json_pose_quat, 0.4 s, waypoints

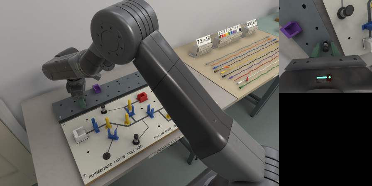R 679 215 23, 0 0 -100, -92 39 0, 35. Base. Camera 100 306 591, 60 -41 -69, -55 -83 2
{"arm": {"position": [0.679, 0.215, 0.023], "rotation": [0.001, 0.553, -0.833, 0.001], "gripper": 0.035}, "base": [0.000, 0.000, 0.000]}

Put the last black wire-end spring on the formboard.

{"arm": {"position": [0.679, 0.215, 0.020], "gripper": 0.000}}
